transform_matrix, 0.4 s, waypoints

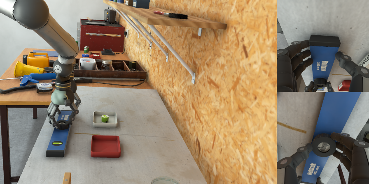R 431 -296 790, 0 1 -100, -100 -4 0, 49, tips 0 -32 145, 23 26 146, 0 35 147, -23 28 146. L 486 -133 773, -9 -27 -96, 94 -35 1, 54, tips 0 37 144, 23 -35 146, 0 -34 146, -23 -29 146. Base. Camera 147 -1470 1320, 45 84 -30, 89 -45 8
right matrix: 0.045 -0.999 0.002 0.431 -0.999 -0.045 0.008 -0.296 -0.008 -0.002 -1.000 0.790; gripper: 0.049; thumb: 0.000 -0.032 0.145; index: 0.023 0.026 0.146; middle: 0.000 0.035 0.147; ring: -0.023 0.028 0.146
left matrix: 0.336 0.938 -0.087 0.486 0.897 -0.347 -0.273 -0.133 -0.286 0.013 -0.958 0.773; gripper: 0.054; thumb: 0.000 0.037 0.144; index: 0.023 -0.035 0.146; middle: 0.000 -0.034 0.146; ring: -0.023 -0.029 0.146
base: 0.000 0.000 0.000

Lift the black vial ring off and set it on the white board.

right matrix: 0.817 -0.577 0.001 0.431 -0.577 -0.817 0.009 -0.291 -0.004 -0.008 -1.000 0.789; gripper: 0.033; thumb: 0.000 -0.023 0.144; middle: 0.000 0.026 0.146; ring: -0.023 0.027 0.146
left matrix: 0.336 0.937 -0.096 0.484 0.897 -0.350 -0.271 -0.134 -0.287 0.005 -0.958 0.770; gripper: 0.038; thumb: 0.000 0.023 0.142; index: 0.023 -0.026 0.144; middle: 0.000 -0.025 0.144; ring: -0.023 -0.024 0.145
